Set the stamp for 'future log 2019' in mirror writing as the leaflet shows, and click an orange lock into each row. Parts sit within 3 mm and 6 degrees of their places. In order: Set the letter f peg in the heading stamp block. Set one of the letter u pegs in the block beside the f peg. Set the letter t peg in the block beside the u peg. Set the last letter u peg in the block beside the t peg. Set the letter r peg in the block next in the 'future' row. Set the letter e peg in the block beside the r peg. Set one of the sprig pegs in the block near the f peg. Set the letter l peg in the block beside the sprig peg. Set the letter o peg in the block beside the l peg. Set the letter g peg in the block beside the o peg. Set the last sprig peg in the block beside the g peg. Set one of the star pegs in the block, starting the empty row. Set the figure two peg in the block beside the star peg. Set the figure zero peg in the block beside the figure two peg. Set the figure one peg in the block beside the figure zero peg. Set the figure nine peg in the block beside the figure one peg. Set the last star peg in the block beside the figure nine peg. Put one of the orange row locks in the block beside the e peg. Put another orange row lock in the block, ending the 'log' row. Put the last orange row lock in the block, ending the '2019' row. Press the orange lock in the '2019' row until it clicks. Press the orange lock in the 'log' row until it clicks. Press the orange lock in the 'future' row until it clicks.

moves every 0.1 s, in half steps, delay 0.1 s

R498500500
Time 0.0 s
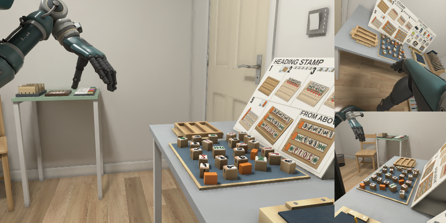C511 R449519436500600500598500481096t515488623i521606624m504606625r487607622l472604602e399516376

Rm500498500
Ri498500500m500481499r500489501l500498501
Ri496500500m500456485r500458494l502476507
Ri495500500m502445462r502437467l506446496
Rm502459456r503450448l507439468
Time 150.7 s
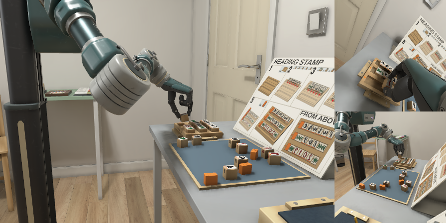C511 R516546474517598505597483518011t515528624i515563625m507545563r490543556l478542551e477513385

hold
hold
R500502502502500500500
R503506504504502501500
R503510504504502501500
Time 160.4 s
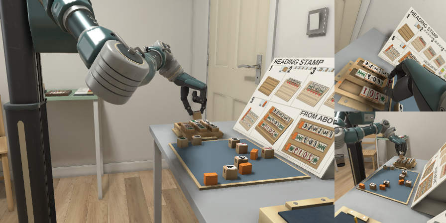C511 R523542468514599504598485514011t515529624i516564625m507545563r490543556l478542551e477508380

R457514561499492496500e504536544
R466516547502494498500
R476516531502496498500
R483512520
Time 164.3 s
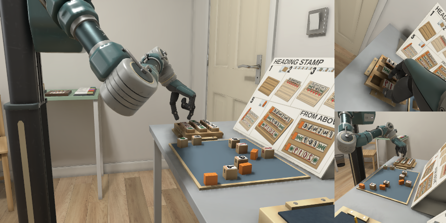C511 R516548477500600501598500519017t515525624i516569626m507544567r490541559l478540553e480514390

R495480466500492500500m500500506l501499506
R494486448500488500500i499500500m500499505r500500502
R492492426500482500500l501499503
R491496412500478500500r500500502e453418393
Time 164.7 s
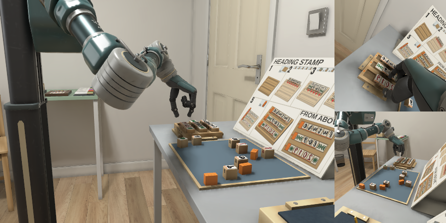C511 R516545466500600501596500527016t515525624i515569626m507543573r490541563l479539558e476506377

R490498404500476500500m500500501r500500502l500500501e445400393
R490498406500478500500r500500502l500500501e439394406
R491502412500480500500r500500502
R491510420500480500500r500500502
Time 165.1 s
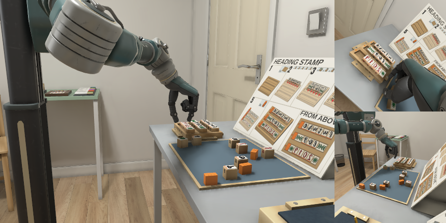C511 R514545444500600501589500545016t515525624i515570626m507543574r490540565l478539559e464485357

R493514434500484500500
R494514450500488500500
R495512466500492500500
R496508480500494500500
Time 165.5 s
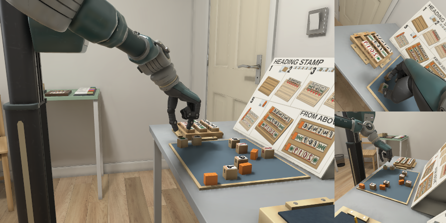C511 R513548434500600501585500552016t515525624i515570626m507543574r490540566l478539560e456472351

R497504493
R498502498
hold
hold
R499510504t500498501i500501500
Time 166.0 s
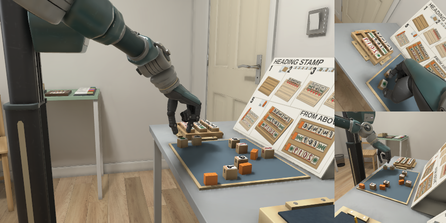C511 R513549433500600501585500553016t515525624i515570626m507543574r490540566l478539560e456471351

R497520507502500500500
R497524507t500498500
R499524504
R498520502
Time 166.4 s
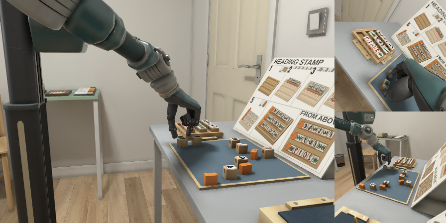C511 R513553434500600502585499553019t515523625i515570626m507543574r490540566l478539560e456475352

R498514500
R496508501
hold
hold
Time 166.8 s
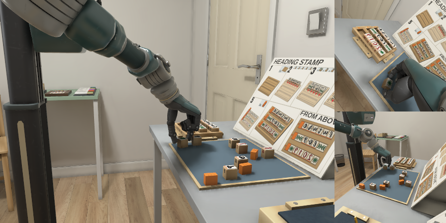C511 R513556434500600502585499553019t515523624i515570626m507543574r490540566l478539560e456476352

R498498502
Rt500503500i500496500
Rt500505500i500494500
Rt500505500i500494500
Rt500504500i501493500
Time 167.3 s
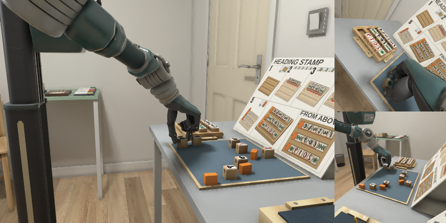C511 R513556434500600502585499553013t515526624i515566626m507543574r490540566l478539560e457476352

Rt500499500i500498499
Rt500507498i501491497m500500499r500500499l500500499
Rt501516495i502484494m500500497r500500497l501500497
Rt502523493i503480493
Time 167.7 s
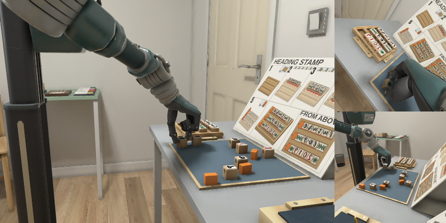C511 R513556434500600502585499553011t515527624i515563625m507543572r490540564l479539558e457476352

R498498502m500500497r500500497l501501497
R498492502t502521494m500500497r500500497l501501497
R498482502m500500497
R498468500m500500497r500500497l500500498
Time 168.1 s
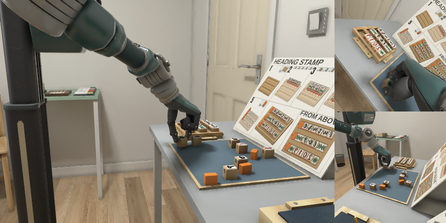C511 R513554434500600502585499553010t515528624i515563625m507544569r490540561l479540555e456475352

R498458502
R500460510500502500500m500500497r500501497l500500498
R498466523500504500500
R500474541502508498500m500500497r500501498l500501498
